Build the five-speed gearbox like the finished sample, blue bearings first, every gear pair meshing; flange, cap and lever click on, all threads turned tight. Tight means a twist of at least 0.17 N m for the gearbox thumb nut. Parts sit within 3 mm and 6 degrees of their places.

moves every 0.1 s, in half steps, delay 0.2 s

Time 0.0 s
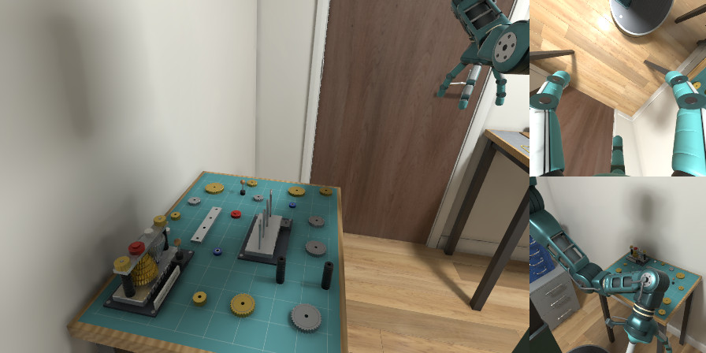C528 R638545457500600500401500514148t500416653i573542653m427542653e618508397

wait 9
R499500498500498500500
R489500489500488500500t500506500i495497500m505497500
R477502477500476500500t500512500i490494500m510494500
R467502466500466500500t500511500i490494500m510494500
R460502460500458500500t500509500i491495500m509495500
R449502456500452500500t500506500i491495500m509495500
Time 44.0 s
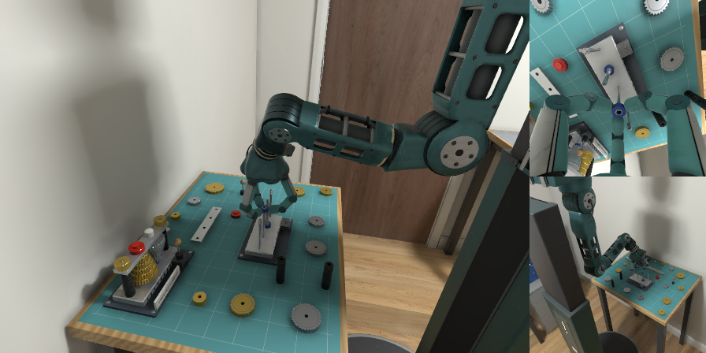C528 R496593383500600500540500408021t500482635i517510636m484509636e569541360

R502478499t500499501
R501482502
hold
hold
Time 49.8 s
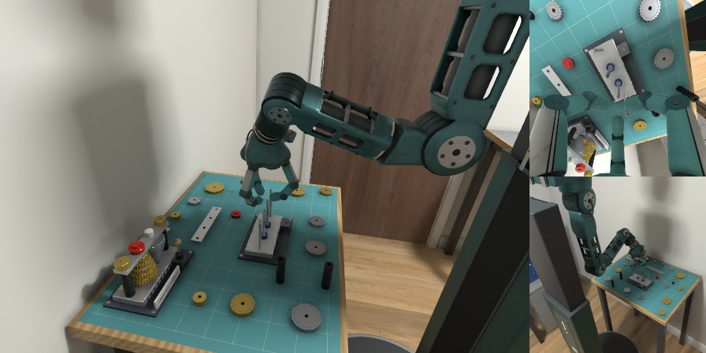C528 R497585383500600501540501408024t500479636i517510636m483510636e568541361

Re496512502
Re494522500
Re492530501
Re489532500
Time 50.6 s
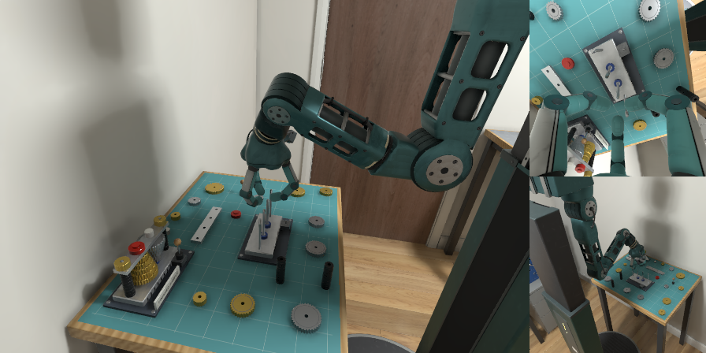C528 R497585383500600501540501408024t500479636i517510636m483510636e566549361

Re481534501
Re484530502
Re486524502
R500502500e489518500
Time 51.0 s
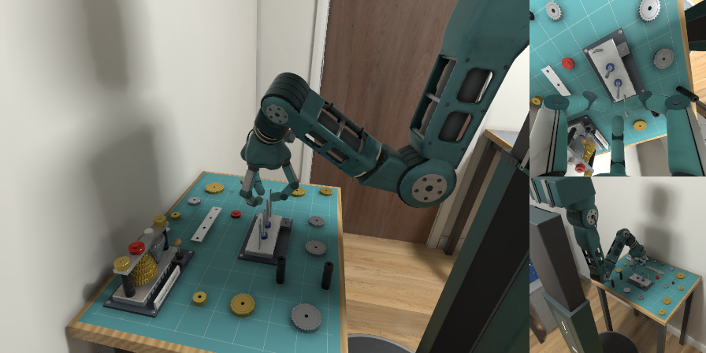C528 R497585383500600501540501408024t500479636i517510636m483510636e563557361

Re494510500
hold
hold
R495486513t500499500i501501500m499501500
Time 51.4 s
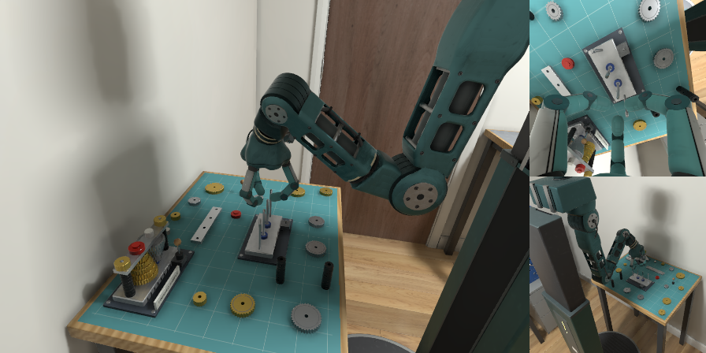C528 R497585383500600501540501408024t500479636i517510636m483510636e560561361

R490474532498496501500
R483482563498494501500
R475496591500492500500
R470502605500492500500
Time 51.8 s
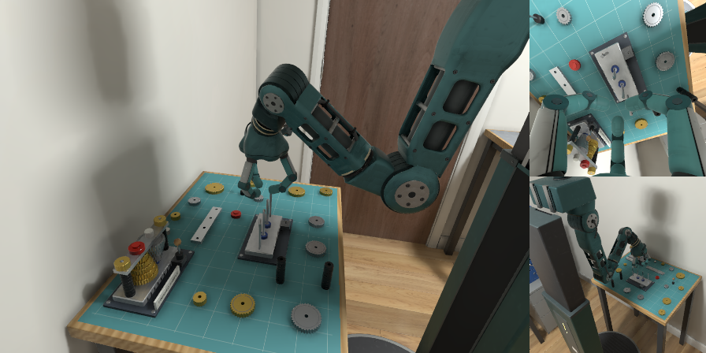C528 R495582387500600500542500409026t500479636i518510636m482511636e558561362

R469502608500492500500
R470504605502492499500
R470504605503492501500
R470506605501492502500
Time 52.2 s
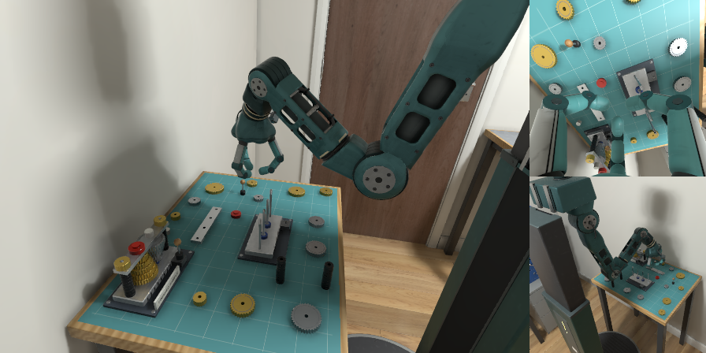C528 R490582407500600499546499411026t500479636i518510636m481511636e549559369

R471514603501492502500
R475542586501492502500
R480574562503492501500
R490596532503494501500
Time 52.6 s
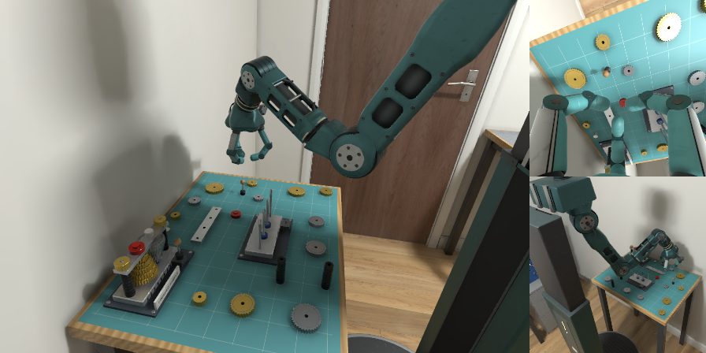C528 R483585432500600499552499415026t500479636i518510636m481511636e541554381

R497602508
R500588496
R500564496
R499534498
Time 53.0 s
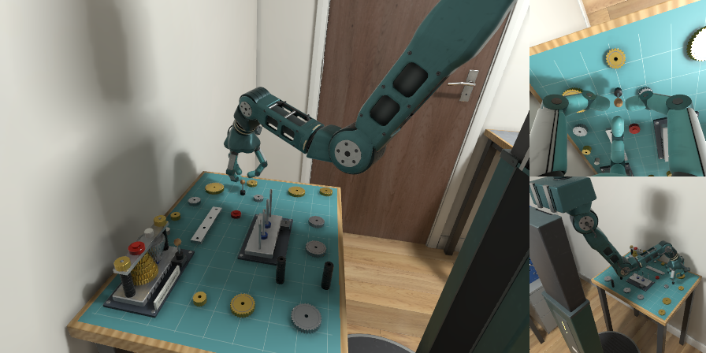C528 R481604438500600499555499416026t500479636i518510636m481511636e542554383

R499512498
hold
hold
R500512500
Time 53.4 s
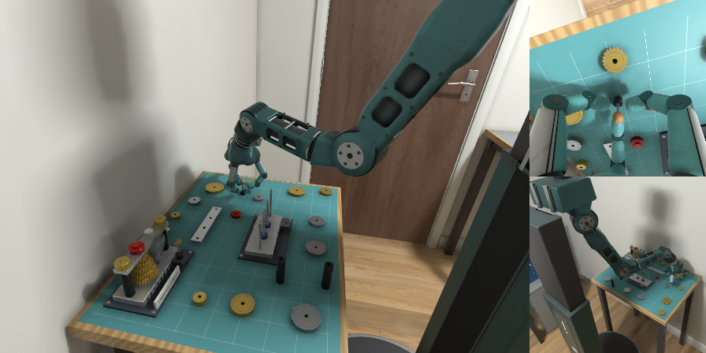C528 R481611438500600500555500416026t500479636i518510636m481511636e543554382

R500524500500498500500
R500526500
R500520500
R500512500
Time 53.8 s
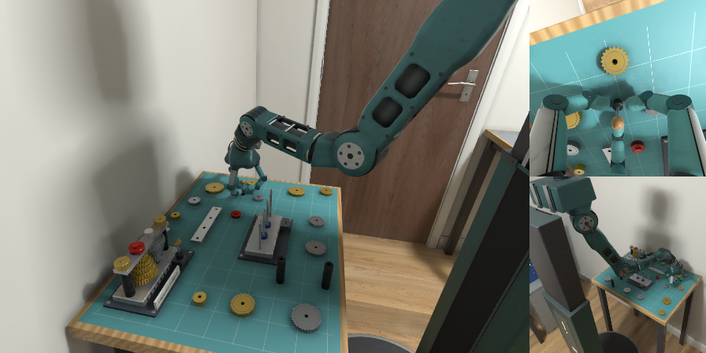C528 R481613438500600500555500417026t500479636i518510636m481511636e543554382

R502508499
R500504500
R500502500
hold
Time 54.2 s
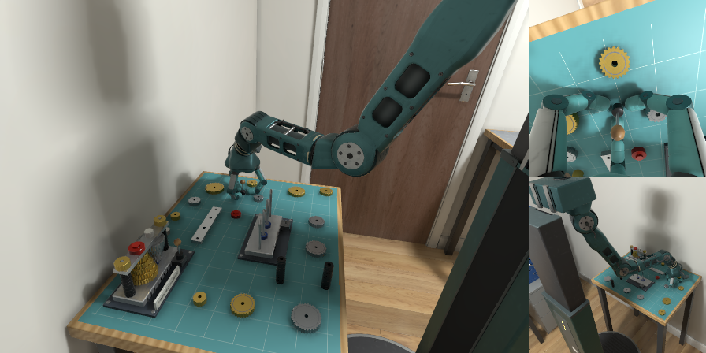C528 R481616438500600500556500417026t500479636i518510636m481511636e543554382

hold
Rt500505500i496498500m504498500
hold
Rt500505500m504498500
Rt500504500i496498500m504498500
Ri496498500m504498500
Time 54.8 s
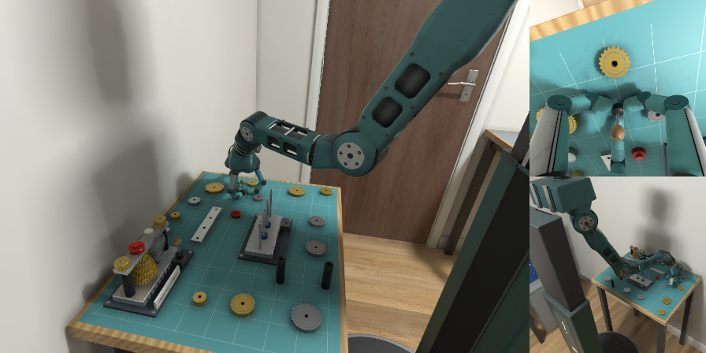C528 R481616438500600500556500417019t500483636i515509636m484509636e543554382

Rt500503500m504498500
Rt500499500i499500500m501500500
Rt500502498i496498497m504498497
Rt500506495i491495493m508495493
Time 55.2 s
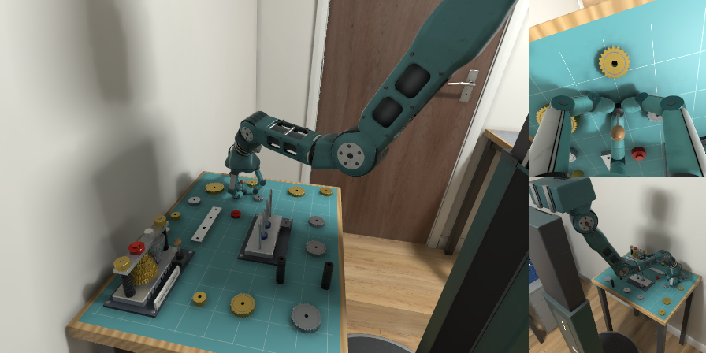C528 R481616438500600500556500417013t500486636i513507636m487507637e543554382

Rt500508494i489494491m511494491
Ri490494493m510494493
Rt500506497
hold
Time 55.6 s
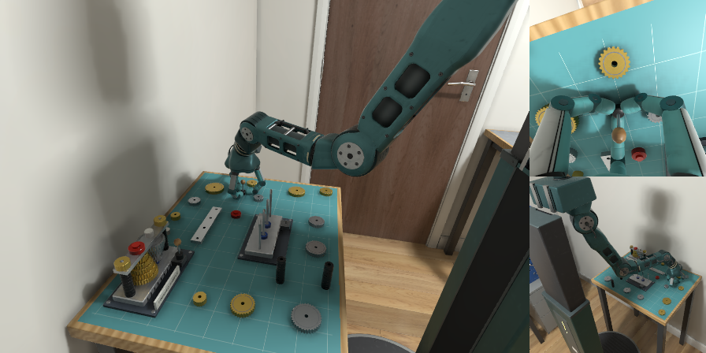C528 R481616438500600500556500417011t500487634i512507635m488507635e543554382

hold
R500476500
R501448497
R509424485500502500500
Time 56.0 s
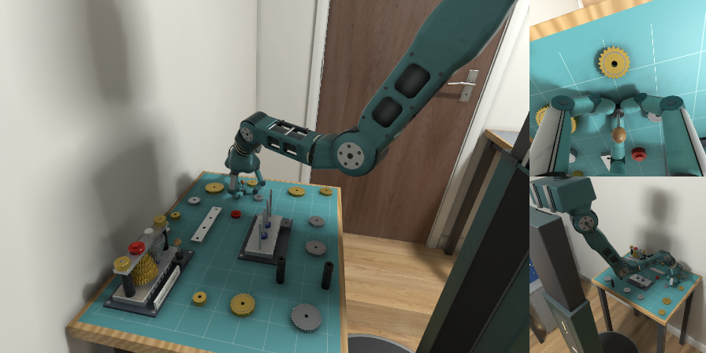C528 R481616438500600500556500417011t500487635i512507635m488507635e543554382

R522414469499504498500
R539424447499504498500
R551442429500504500500
R561458417499504498500
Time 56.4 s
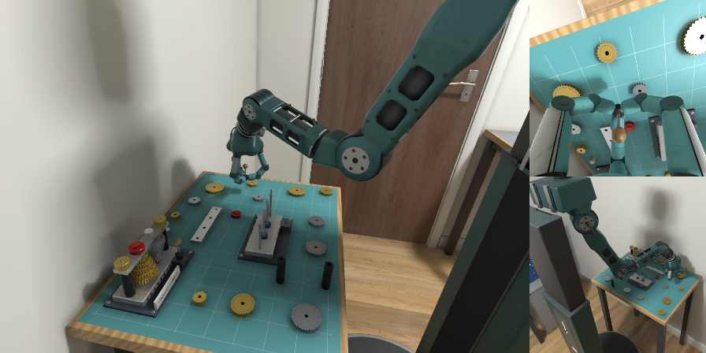C528 R484600433500600500554500416011t500487635i512507635m488507635e545556380

R564466413497504499500
R563472411497504499500
R563478411499504498500
R564496413499504498500
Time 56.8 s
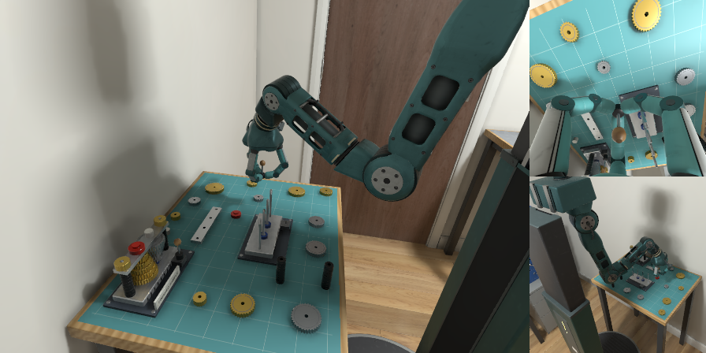C528 R497591416499600500552501414011t500487635i512507635m488507635e555560370

R560518419497504499500
R541556442497504499500
R520584470499504498500
R507584491
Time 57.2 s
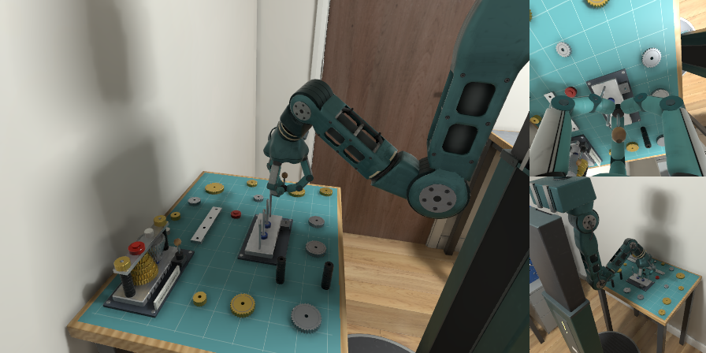C528 R509592398499600500549500413011t500487635i512507635m488507635e571562360

R501562497
R500532500
hold
hold
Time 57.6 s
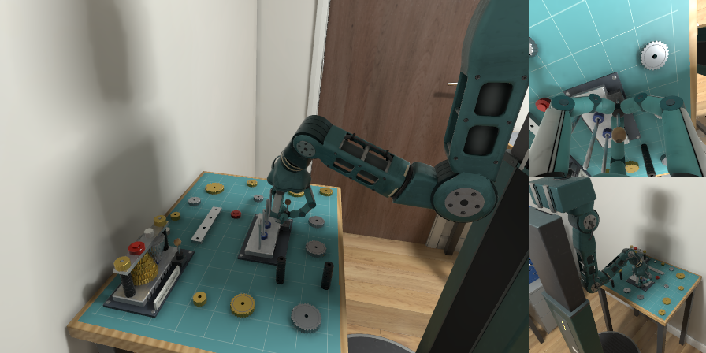C528 R511607396501600500548499412011t500487635i512507635m488507635e579561357

R500500500i489494492m510494492
hold
R499500503496500502500
R499500503494500500500
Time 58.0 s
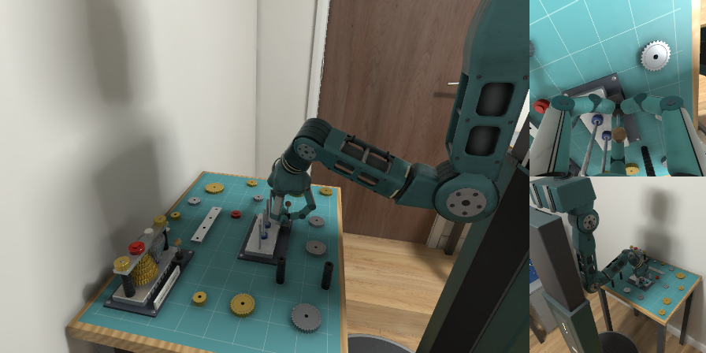C528 R511607396500600500548500412011t500487635i512507635m488507635e580561357

R499504503496500500500
R500510500
R500512500
R500510500
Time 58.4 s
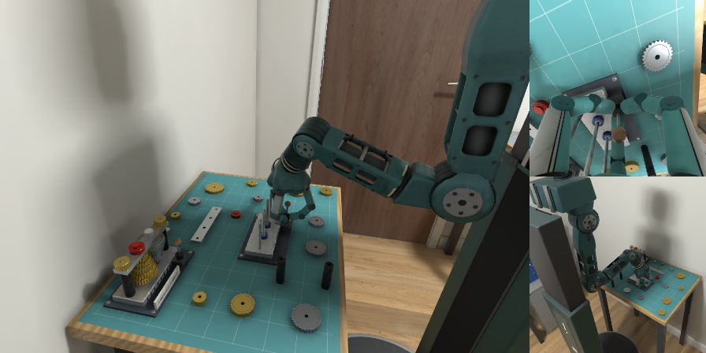C528 R511608396500600497548497412011t500487635i512507635m488507635e579561357

R500510500
R500510500
hold
R500502500
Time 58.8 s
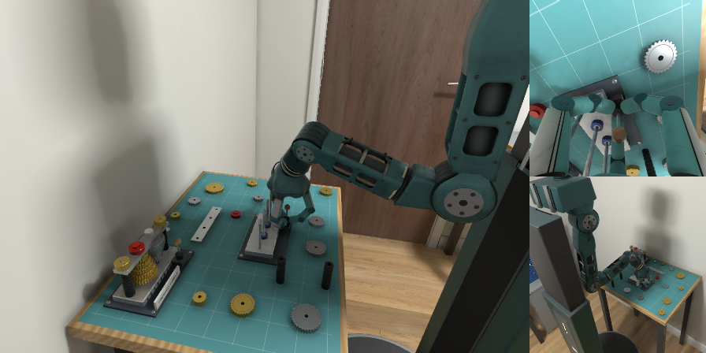C528 R511611396500600497548497412011t500487635i512507635m488507635e579561357

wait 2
Rt500503498i494497496m506497496
Rt500501500i499500500m501500500
Rt500499500i501500500m499500500
Rt500498500i502501500m498501500
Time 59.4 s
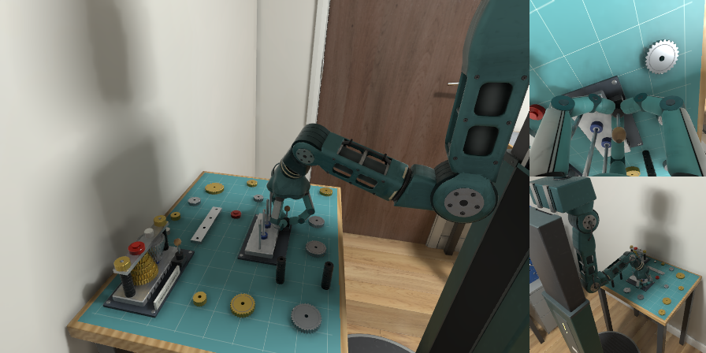C528 R511611396500600497548497412011t500487635i512507635m488507635e579561357

Rt500497500i502501500m498501500
Rt500497500i502501500m498501500
Rt500497500i503502500m497502500
Rt500497500
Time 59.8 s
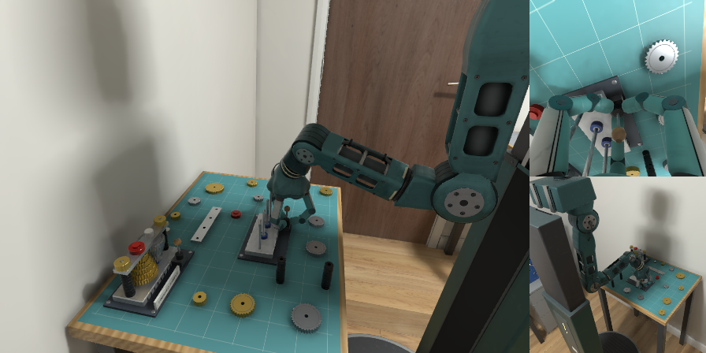C528 R511611396500600497548497412016t500484635i514508636m486508636e579561357

hold
Rt500498501
R500490500i501501501
R500472500504500500500m499500501
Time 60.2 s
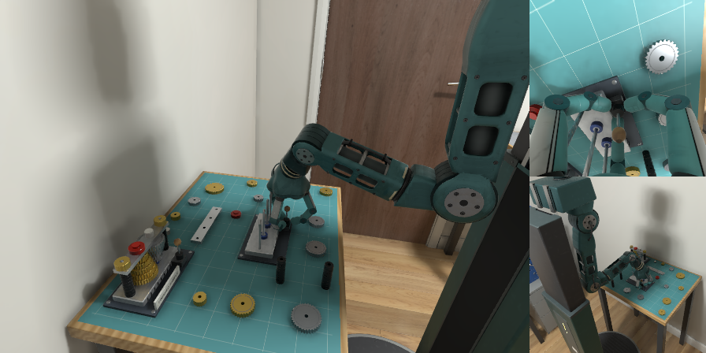C528 R511611396500600497548497412022t500481635i517510636m483510636e579561357

R499450498507500501500
R501434497
R502434499
R500446500
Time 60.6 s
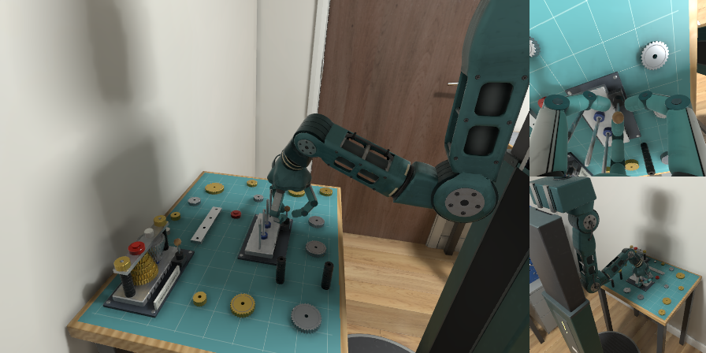C528 R511604396499600500548500412024t500480636i517510637m483510637e579561357

R498466501
hold
R500498500
hold
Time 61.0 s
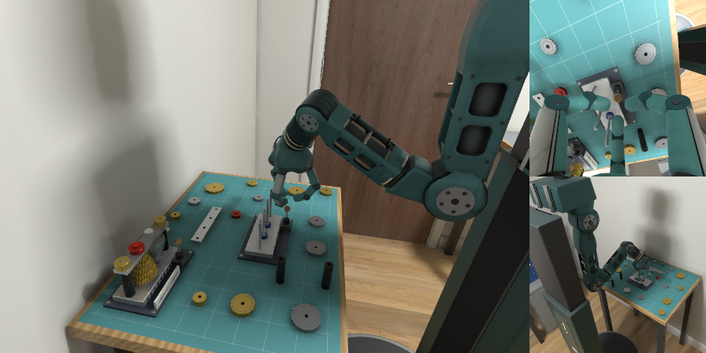C528 R511594396499600500548500412024t500480636i517510637m483510637e576562358

hold
Rt500511508i490494502m510494502
Rt500510510
Rt500511508i490494502m510494502
Rt500511502i490494501m510494501
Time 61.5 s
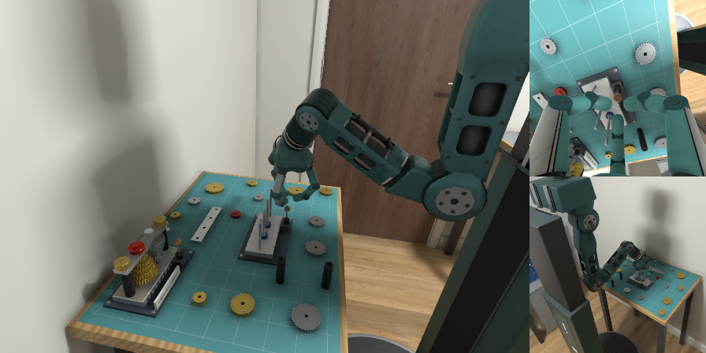C528 R511594396500600500548500412015t500485641i514508638m486508638e576562358

Rt500508501i490494501m510494501
Ri491495501m509495501
Rt500505500i493496502m506496502
Rt500504499i496498503m504498503
